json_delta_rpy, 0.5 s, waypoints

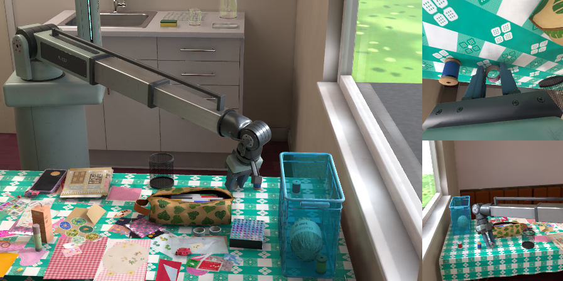R 663 648 22, -42 -20 -88, 43 -90 0, 30. Camera 2239 443 828, -92 8 -39, 8 100 0

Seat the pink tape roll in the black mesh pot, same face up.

{"arm": {"position": {"x": -1.5, "y": -1.0, "z": 10.7}, "rotation": {"roll": 6.2, "pitch": -12.1, "yaw": -0.7}, "grip": 0.30}}
